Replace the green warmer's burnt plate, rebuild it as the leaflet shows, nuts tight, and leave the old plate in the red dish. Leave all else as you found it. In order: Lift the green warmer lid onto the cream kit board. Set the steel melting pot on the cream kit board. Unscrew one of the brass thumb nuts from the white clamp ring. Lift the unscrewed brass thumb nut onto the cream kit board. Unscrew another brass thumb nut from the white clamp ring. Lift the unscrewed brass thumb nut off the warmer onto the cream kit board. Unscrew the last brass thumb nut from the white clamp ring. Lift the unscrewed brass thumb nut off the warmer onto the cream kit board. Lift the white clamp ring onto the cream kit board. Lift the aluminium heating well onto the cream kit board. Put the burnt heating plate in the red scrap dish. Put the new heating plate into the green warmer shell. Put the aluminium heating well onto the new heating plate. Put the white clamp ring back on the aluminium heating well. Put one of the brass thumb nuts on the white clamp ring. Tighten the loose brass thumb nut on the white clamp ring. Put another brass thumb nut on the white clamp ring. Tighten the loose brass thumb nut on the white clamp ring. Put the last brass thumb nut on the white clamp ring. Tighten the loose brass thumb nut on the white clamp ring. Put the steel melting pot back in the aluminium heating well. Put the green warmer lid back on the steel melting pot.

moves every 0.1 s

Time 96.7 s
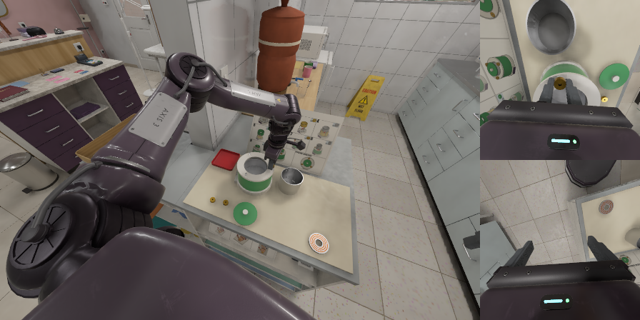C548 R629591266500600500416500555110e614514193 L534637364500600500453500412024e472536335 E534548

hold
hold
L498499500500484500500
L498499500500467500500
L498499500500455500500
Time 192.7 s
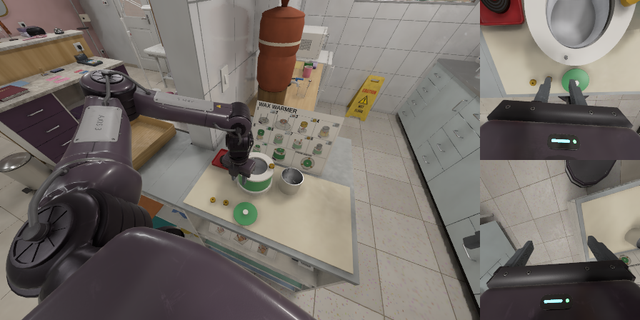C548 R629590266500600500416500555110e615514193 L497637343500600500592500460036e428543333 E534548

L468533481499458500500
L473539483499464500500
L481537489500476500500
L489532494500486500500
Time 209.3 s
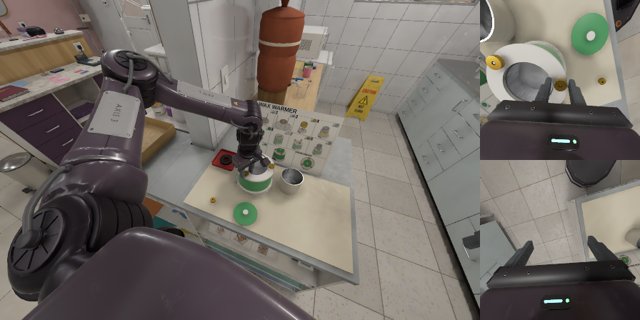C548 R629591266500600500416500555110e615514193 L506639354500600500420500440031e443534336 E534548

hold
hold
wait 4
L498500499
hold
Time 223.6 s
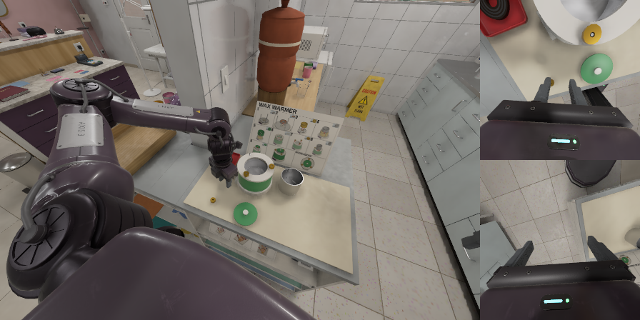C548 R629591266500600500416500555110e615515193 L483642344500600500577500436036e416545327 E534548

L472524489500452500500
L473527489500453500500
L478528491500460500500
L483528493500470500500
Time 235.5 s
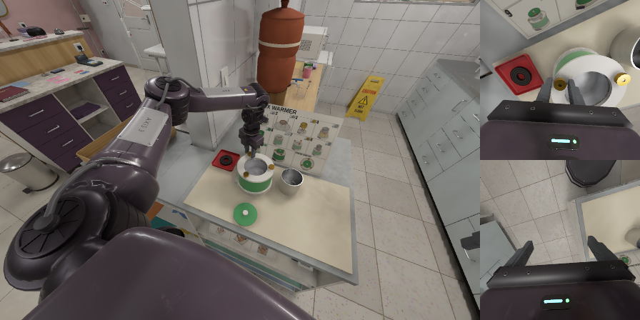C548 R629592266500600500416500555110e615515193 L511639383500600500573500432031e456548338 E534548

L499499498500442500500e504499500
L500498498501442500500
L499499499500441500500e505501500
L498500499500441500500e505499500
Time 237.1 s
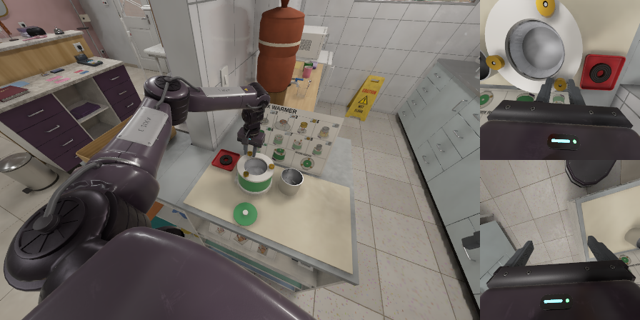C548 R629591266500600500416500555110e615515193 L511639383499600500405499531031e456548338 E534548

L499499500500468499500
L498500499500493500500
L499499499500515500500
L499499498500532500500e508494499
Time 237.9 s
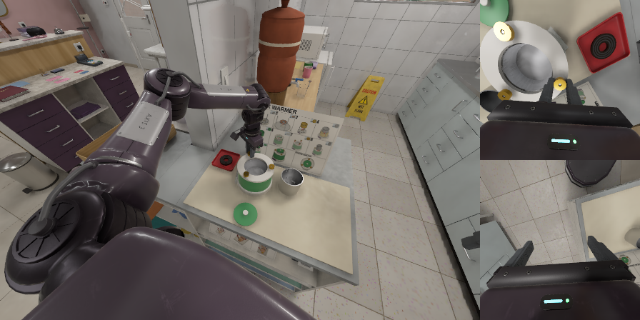C548 R629592266500600500416500555110e615515193 L511639383500600500457500590024e457544338 E534548

L499499498500558500500
L499499498500558500500
L499499499500558500500e506498499
L499499499500558500500e506502500
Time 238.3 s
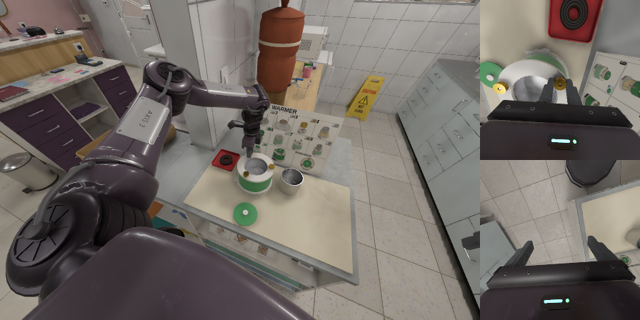C548 R629591266500600500416500555110e615514193 L511639383500600500543500590024e458540338 E534548

L499499499500558500500e504501500
L499499499500558500500e505502500
L499499499500558500500e505502500
L499499499500559500500e506501500
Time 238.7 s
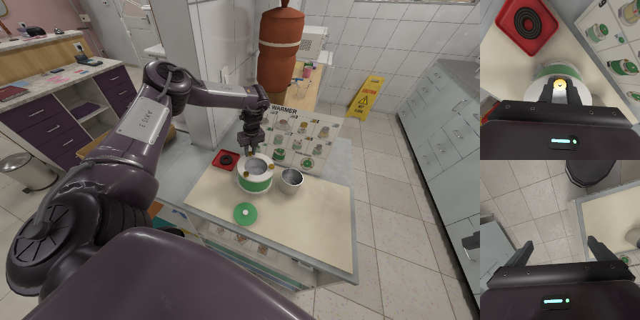C548 R629591266500600500416500555110e615515193 L511639383500600500597500523024e458540338 E534548

L499499499500559500500e506502500
L500499499500558500500e505503500
L500499499500558500500e506502500
L500499499500558500500e506501500
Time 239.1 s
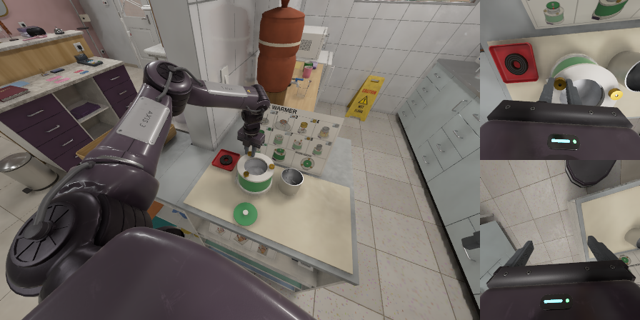C548 R629591266500600500416500555110e615515193 L511639383500600500579500438024e458540338 E534548

L500499499500558500500e505502500
L500499499500559500500e505502500
L500500499500559500500e505502500
L500500499500558500500e504502500
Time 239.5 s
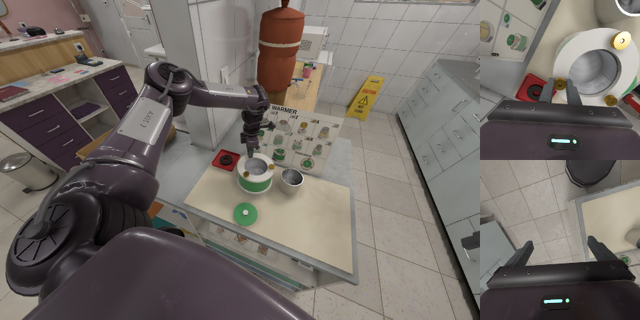C548 R629592266500600500416500555110e615515193 L511639383500600500512500401024e459540338 E534548

L500500499500558500500
L500500498500554500510
L500500498500533500507
L500499498500510500500
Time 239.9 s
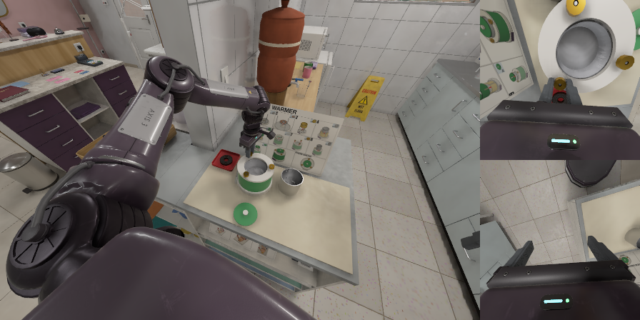C548 R629592266500600500416500555110e615515193 L511639383500600500442500419024e460538337 E534548

hold
hold
hold
L498500499
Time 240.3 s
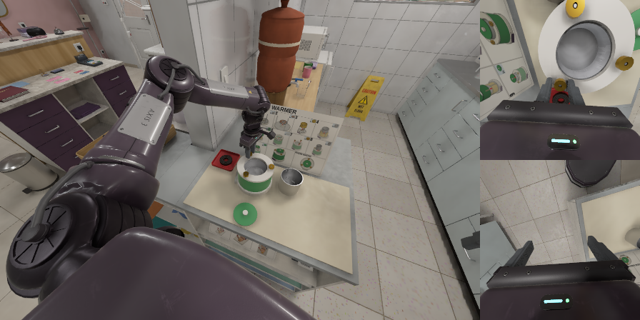C548 R629592266500600500416500555110e615515193 L511639383500600500442500418031e460538337 E534548

hold
hold
hold
hold
L499499499500484500500e499513502
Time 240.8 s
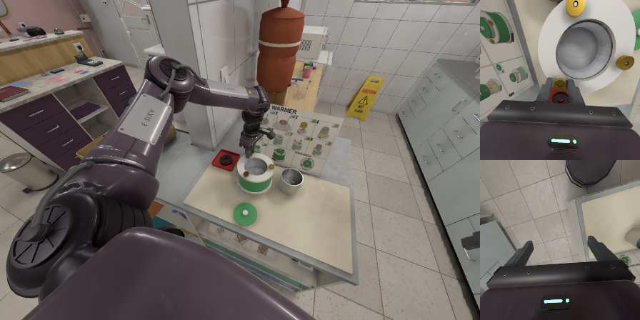C548 R629592266500600500416500555110e615515193 L511639383500600500442500418031e460538337 E534548

L499499499500467500500
L498500499500455500500
L499499499501446500500
L499499499501443500500e500509501
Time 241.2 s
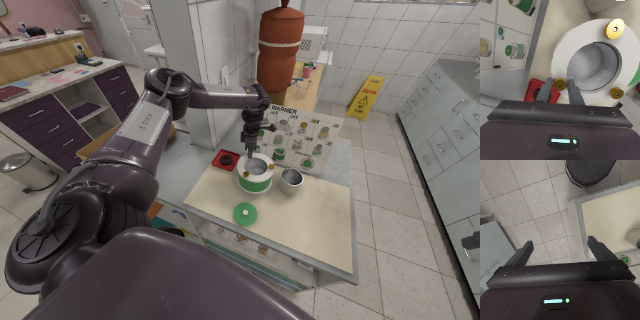C548 R629591266500600500416500555110e615515193 L511639383500600500505500400031e457544338 E534548

L499500499500442500500
L499499499500442500500
L499500499500442500500e502507501
L499499499500442500500e502502501
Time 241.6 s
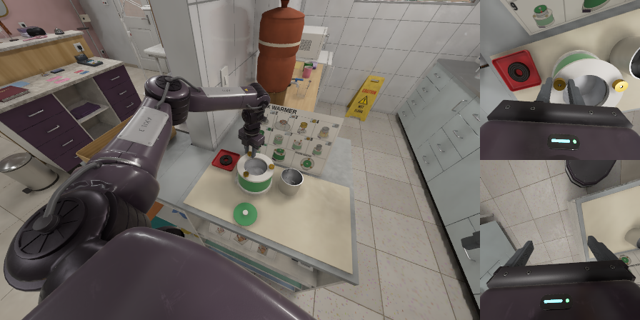C548 R629592266500600500416500555110e615515193 L511639383500600500581500441031e456547338 E534548

L499499498500442500500e504502500
L499499498500441500500e504500500
L499499499500441500500
L499499499500442500500e505501500
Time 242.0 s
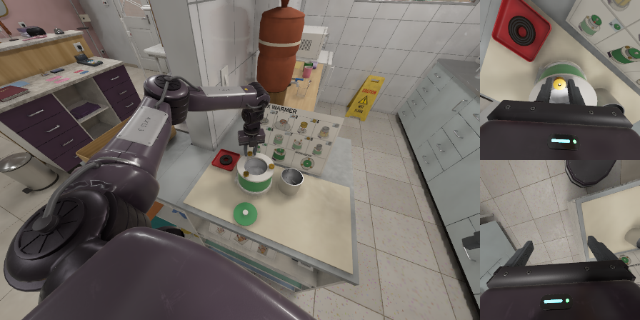C548 R629591266500600500416500555110e615515193 L511639383500600500596500527031e456547338 E534548

L498500499500442500500e504498500
L499499499501442500500
L499500498500442500500e504503500
L499499499500442500500e506500500
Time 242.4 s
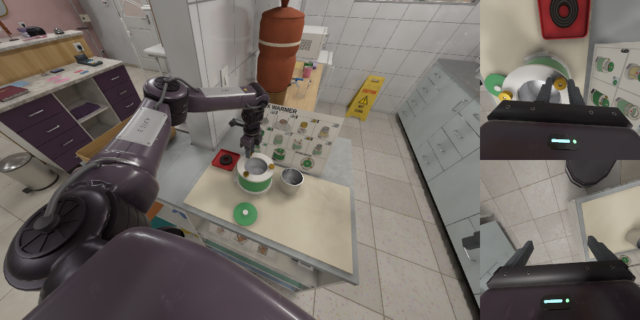C548 R629591266500600500416500555110e615515193 L511639383500600500540500592031e456548338 E534548

L499499500500442500500e506499500
L499500499500442500500e506500500
L500499499500442500500e504502501
L499499498500441500500e505501500
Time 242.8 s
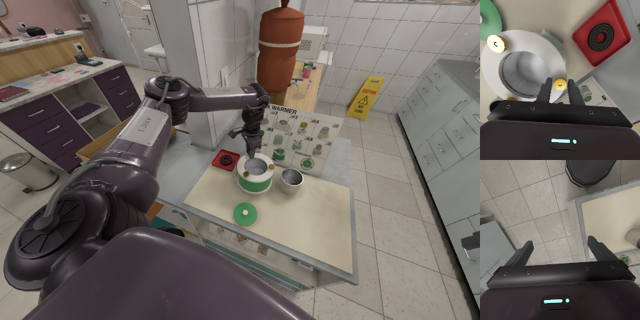C548 R629592266500600500416500555110e615515193 L511639383500600500454500589031e456548338 E534548

L498499498500441500500
L499499499500442500500e505500500
L498500499500446500485
L500498499500468500500
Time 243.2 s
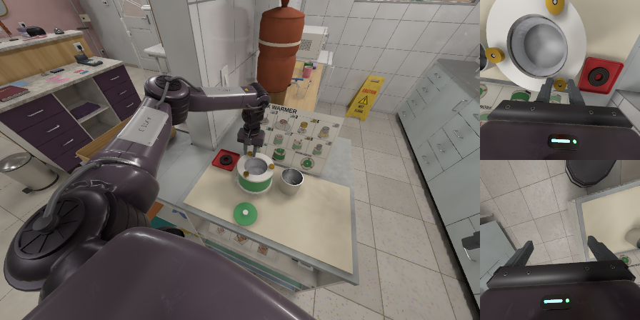C548 R629591266500600500416500555110e615515193 L511639383500600500402500521031e456547338 E534548

L499500499500493500500
L499500499500516499500
L499499498500532499500
L500499499500545500500e506491500
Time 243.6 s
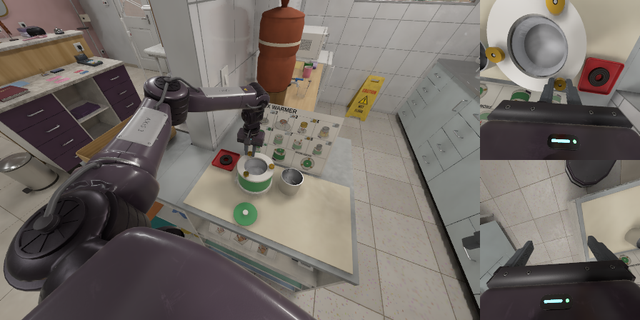C548 R629591266500600500416500555110e615515193 L511639383500600500407500537023e456547338 E534548

L500499498500554500500
L500499499500557500500
L499499499500558500500e509488498
L499499499500558500500
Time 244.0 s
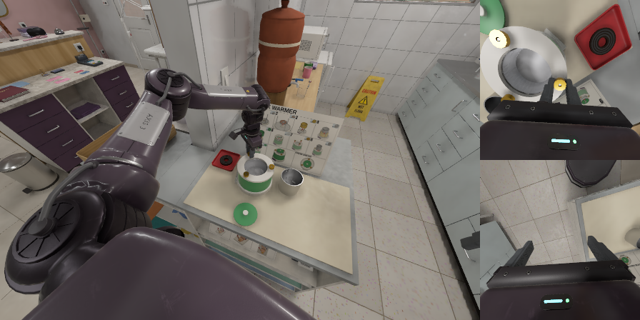C548 R629592266500600500416500555110e615515193 L511639383500600500467500594022e458542338 E534548

L499499499500558500500e506495499
L500499499500558500500e505500500
L500499499500558500500e504502500
L500499499500559500500e504502500
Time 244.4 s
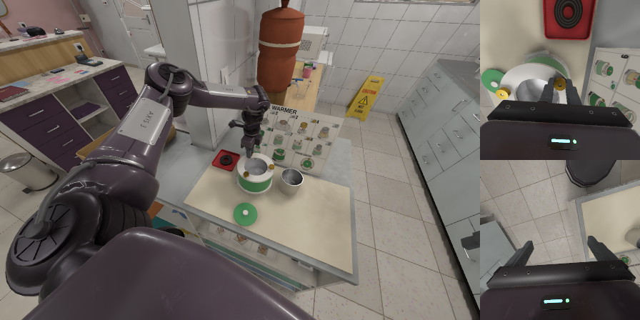C548 R629592266500600500416500555110e615515193 L511639383500600500553500585022e459541338 E534548

L499499499500559500500e503502500
L499499499500558500500e503502500
L499499499500558500500
L500499499500558500500e504502500
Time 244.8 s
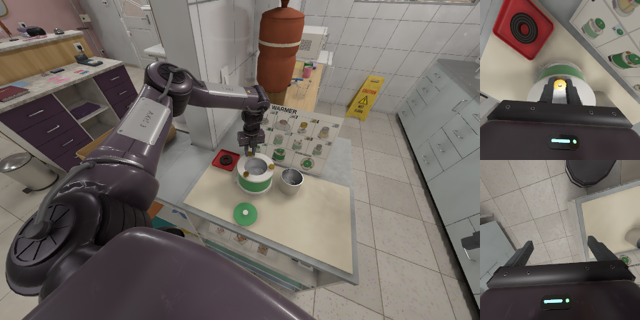C548 R629592266500600500416500555110e615515193 L511639383500600500599500511022e459540338 E534548

L500499499500558500500e503504500
L500499499500558500500e504502500
L500499499500558500500e504501500
L500499499500558500500e504501500
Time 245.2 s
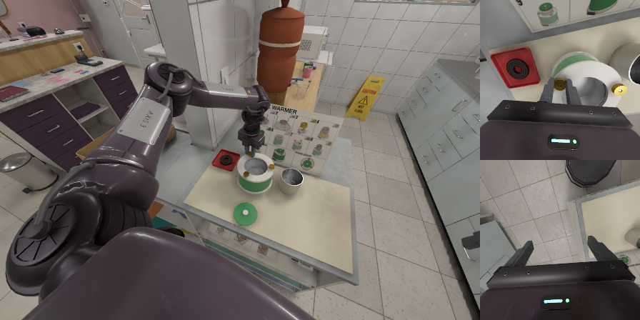C548 R629591266500600500416500555110e615515193 L511640383500600500571500430022e459541338 E534548

L500499499500558500500e505502500
L500499499500559500500e506502500
L500499499500559500500e505502500
L500499498500558500500
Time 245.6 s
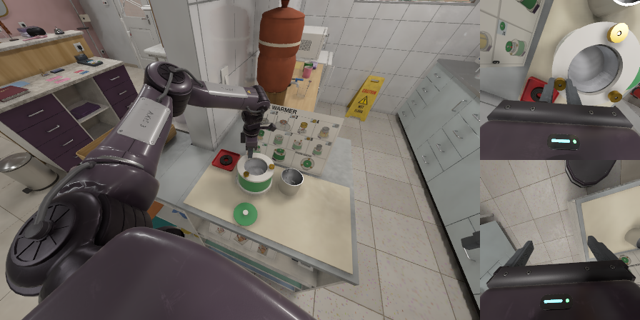C548 R629591266500600500416500555110e615515193 L511639383500600500489500401022e459540338 E534548

L500499498500554500510
L500499498500533500509
L500499498500507500500
L500499498500484500500e501513502
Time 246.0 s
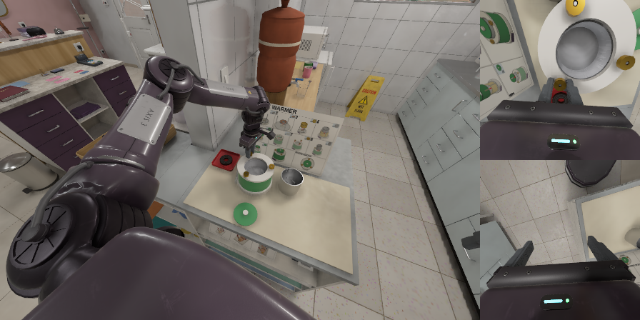C548 R629591266500600500416500555110e615515193 L512639383500600500443500418033e460538337 E534548

L498500499500468500500
L497500500500455500500
L498499499500446500500
L498500499500442500500
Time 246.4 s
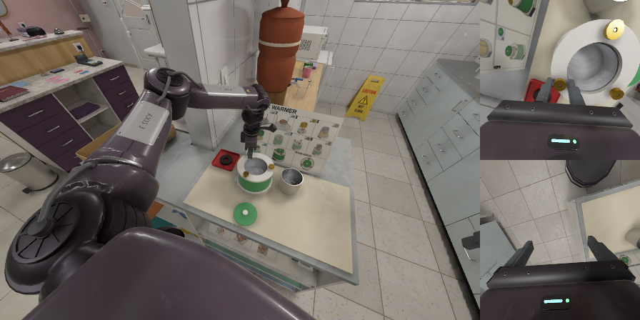C548 R629591266500600500416500555110e615515193 L511639383500600500504500400031e457544338 E534548

L498500499500442500500e502509501
L499499499500442500500
L500499499500442500500
L498500498500442500500e503503500
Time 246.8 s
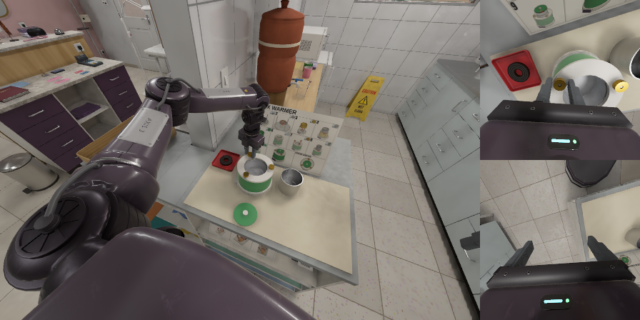C548 R629592266500600500416500555110e615515193 L511640383500600500581500441031e456549338 E534548

L499499499500442500500
L499499499500442500500e505500500
L499500498500442500500e505498500
L499499499500442500500e505500500
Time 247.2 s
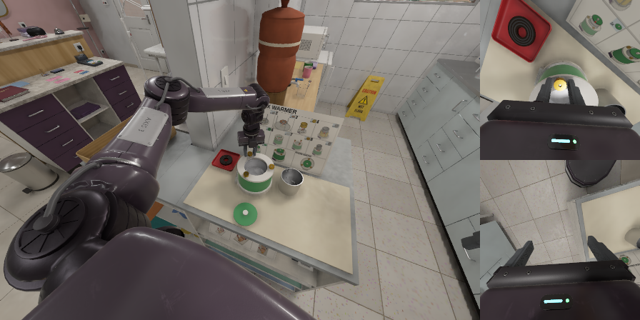C548 R629592266500600500416500555110e615515193 L511640383500600500597500526031e456547338 E534548

L499499499500442500500e505501500
L499499499500442500500
L500499499500442500500e505500500
L498500499500441500500
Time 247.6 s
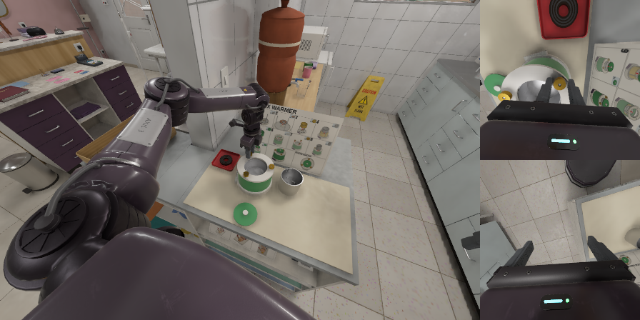C548 R629591266500600500416500555110e615515193 L511639383500600500540500592031e456547338 E534548

L499498499500442500500e506501499
L498500498500442500500e505498500
L499499499500442500500
L499499499500441500500e505503500
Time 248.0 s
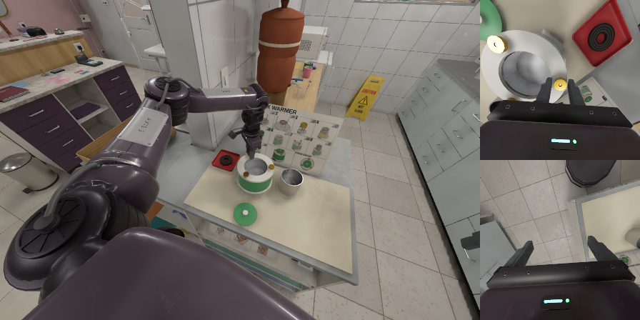C548 R629592266500600500416500555110e615515193 L511640383500600500453500589031e456548338 E534548

L498500499500442500500e505499500
L499499498500442500500e505498500
L499499498500446500481
L500499499500468500500
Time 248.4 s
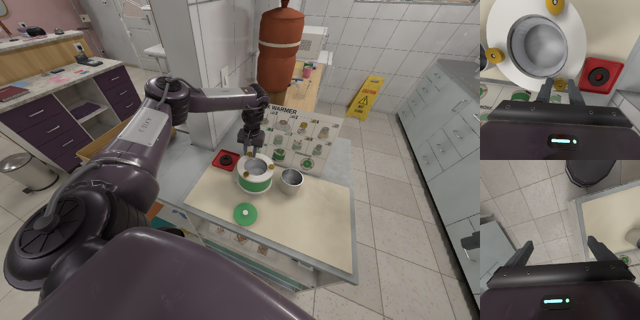C548 R629592266500600500416500555110e615515193 L511640383500600500402500521031e456548338 E534548

hold
hold
hold
hold
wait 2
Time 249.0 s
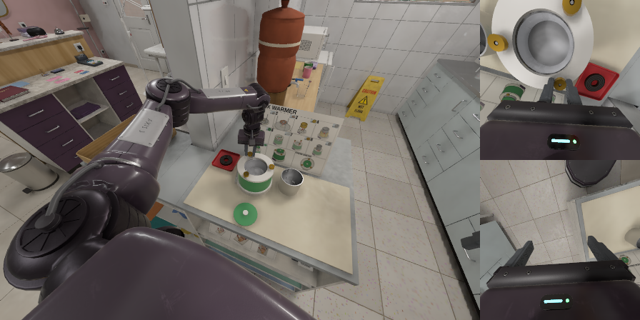C548 R629592266500600500416500555110e615515193 L511640383499600500401499513024e457549338 E534548

L499500498500511499500
L499500498500524499500
L499500498500537500500
L500500498500547500500e509490499
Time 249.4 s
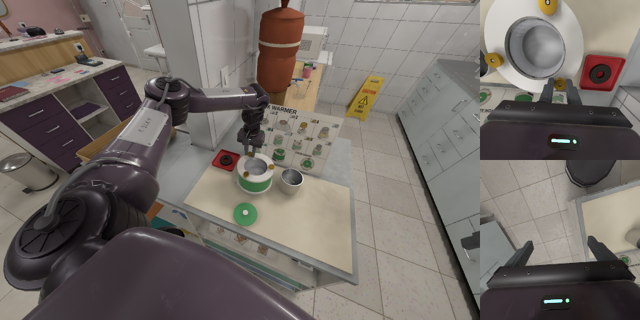C548 R629592266500600500416500555110e615515193 L511640383500600500411500545024e456548338 E534548

L500500498500552500500
L499500498500553500500
L499499498500552500500
L499499498500552500500
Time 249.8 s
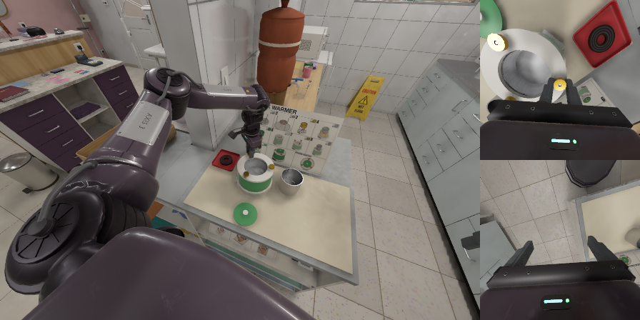C548 R629592266500600500416500555110e615515193 L511639383500600500470500596024e457543338 E534548

L499499498500552500500
L499499499500549500500e507500500
L499499499500537500500
L499499499500524500500
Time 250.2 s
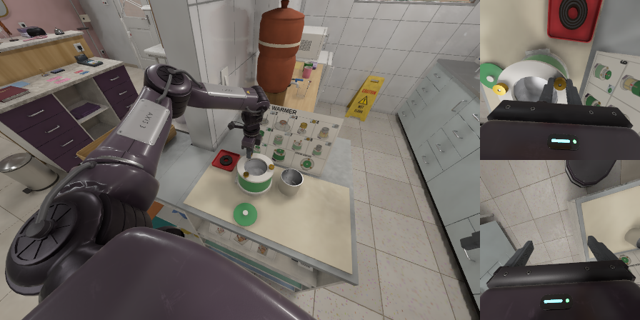C548 R629592266500600500416500555110e615515193 L511640383500600500539500592024e458542338 E534548

L499499499500518500500
L499499499500517500500
L499499499500517500500e505504500
L499499499500519500500e504506500
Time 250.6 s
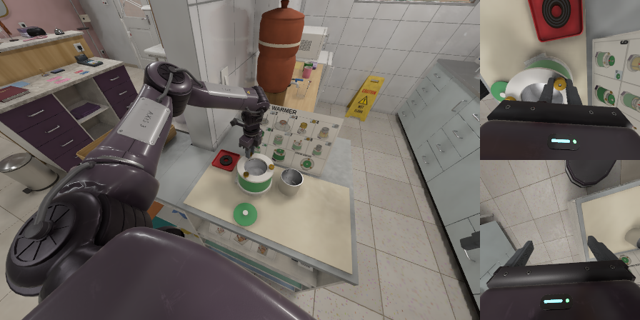C548 R629592266500600500416500555110e615515193 L511640383500600500563500578024e458541338 E534548

L499499499500532500500
L499499499500545500500e506501500
L499499499500551500500e504506501
L499499499500552500500
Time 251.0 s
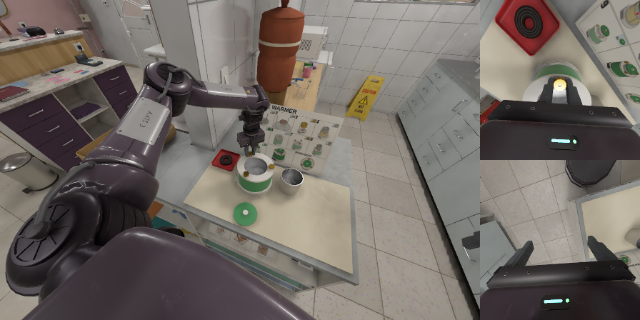C548 R629591266500600500416500555110e615515193 L511639383500600500596500527024e458541338 E534548

L499499499500552500500e506502500
L499499499500552500500e505502500
L500499499500552500500e505502500
L500499499501550500500e505502500
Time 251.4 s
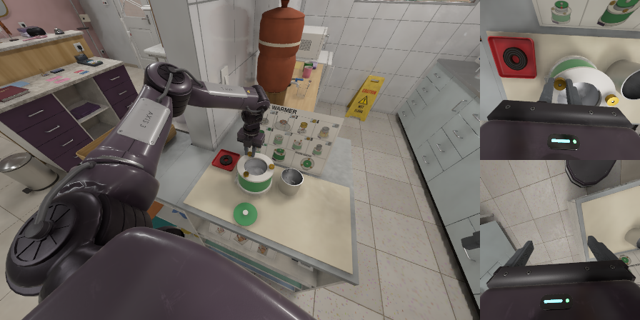C548 R629592266500600500416500555110e615515193 L511640383500600500586500449024e458541338 E534548

L500499499501538500500
L499499499500524500500
L499499499500518500500e504503500
L500499499500518500500e502507501
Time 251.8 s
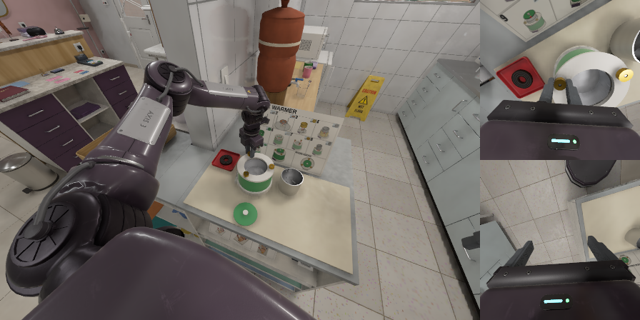C548 R629591266500600500416500555110e615515193 L511639383500600500557500418024e458540338 E534548

L499499499500497500500e505501500
hold
hold
hold
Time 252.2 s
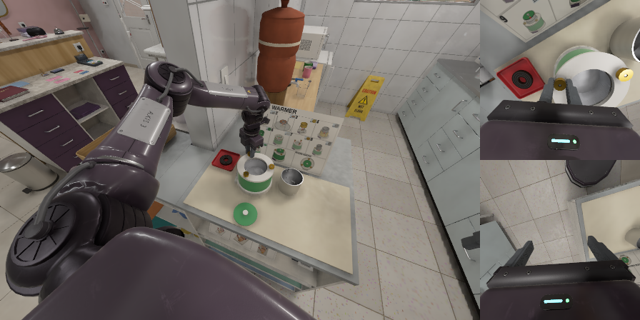C548 R629591266500600500416500555110e615515193 L511639383500600500558500419023e459540338 E534548

hold
L499499499500517500500e503503500
L499499499500533500500
L499499499500539500500e504503500
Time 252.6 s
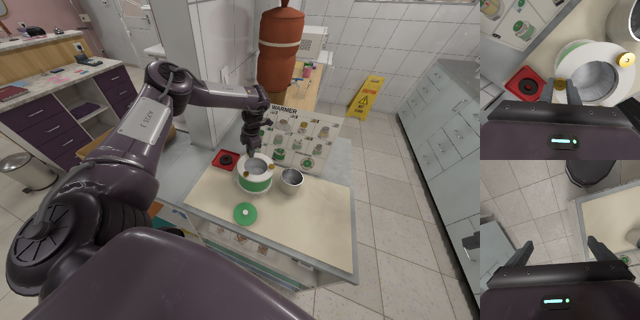C548 R629591266500600500416500555110e615515193 L511639383500600500531500405024e459540338 E534548

L499499499500541500500
L498499499500540500500e503502500
L498499499500537500513
L498500499500523500500
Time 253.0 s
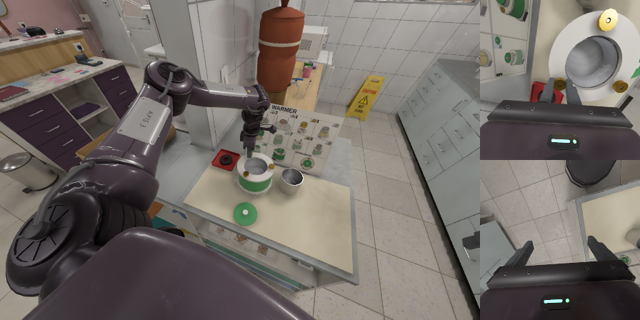C548 R629591266500600500416500555110e615515193 L511639383500600500476500403022e459540338 E534548

hold
hold
hold
hold
L499491498
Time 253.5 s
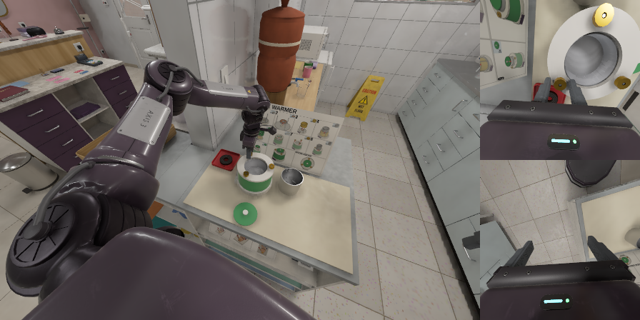C548 R629591266500600500416500555110e615515193 L511639383500600500473500404036e459540337 E534548

L500482498500500499540
L504480497500498499540
L509482493500495500540
L521488487500489501540
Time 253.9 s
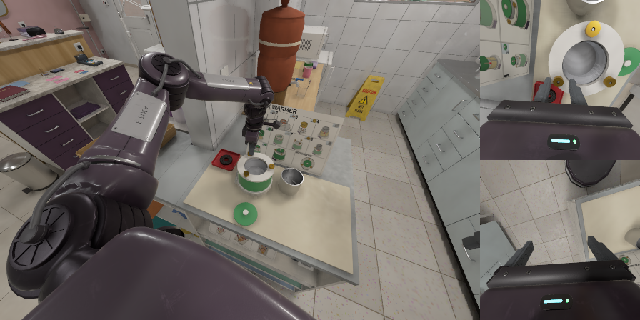C548 R629591266500600500416500555110e615515193 L515631382500600500478500402043e459536337 E534548

L533494481500483500540
L542500476500478500540
L546503474500476500540
L546507473500475500534
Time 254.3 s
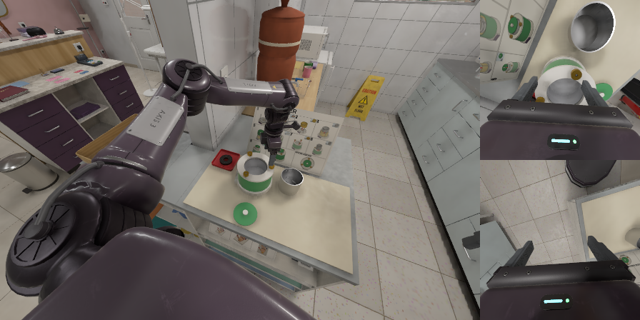C548 R629591266500600500416500555110e615514193 L531631373500600500507500400089e470539336 E534548

L546510473500475500500
L543512475500477500500
L538514477500480500500
L530516482500484499500
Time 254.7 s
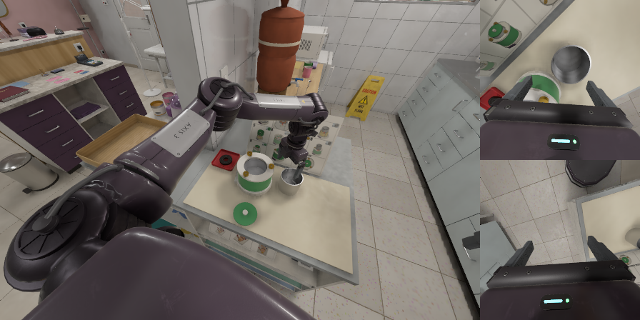C548 R629591266500600500416500555110e614515193 L553637361499600500544500410110e486546332 E534548

L522516487501488499500
L511513492501493500500
L504510496500497499500
L499505499500499499500
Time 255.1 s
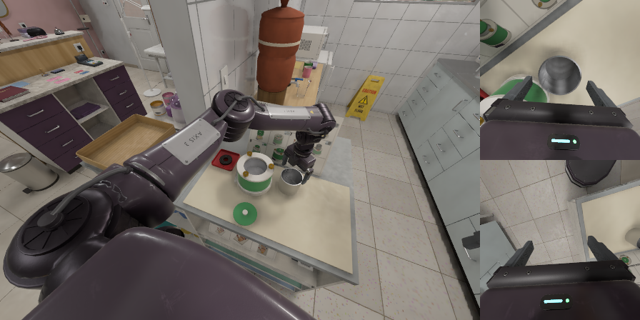C548 R629591266500600500416500555110e614514193 L558643359500600500553500415110e493551328 E534548

hold
L498499499500500500500
hold
hold
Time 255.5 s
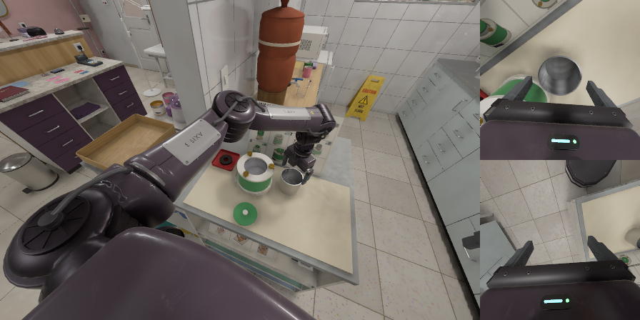C548 R629591266500600500416500555110e614515193 L558643359500600500553500415110e494551328 E534548

hold
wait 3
L497499499
hold
hold
